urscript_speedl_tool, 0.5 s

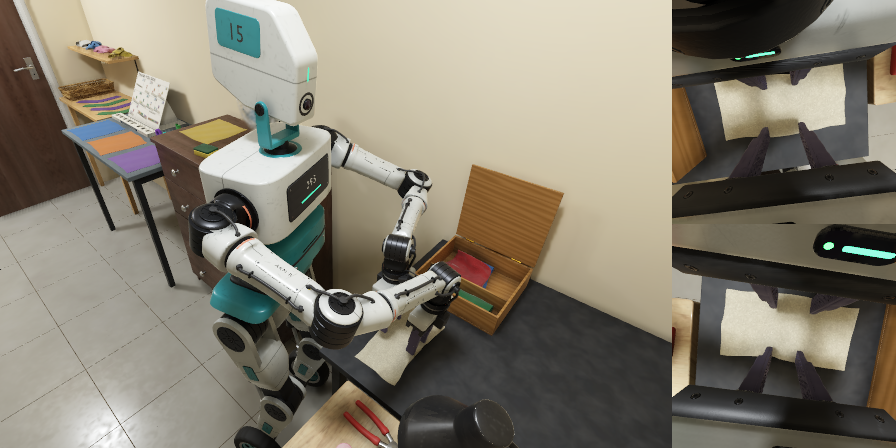R 215 849 649, -10 99 8, 69 1 73, 43. L 150 835 714, 1 100 -2, -68 0 -73, 54. Base. Camera 883, 0 58 82, 100 0 0

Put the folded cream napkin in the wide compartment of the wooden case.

speedl(in_tool([-0.003, 0.001, 0.035, 0.00, 0.00, 0.00]), a=5) # right
rq_move(175) # right
speedl(in_tool([-0.001, -0.001, 0.018, 0.00, 0.00, 0.00]), a=5) # left
rq_move(140) # left
set_base([0.000, 0.000, 0.000])
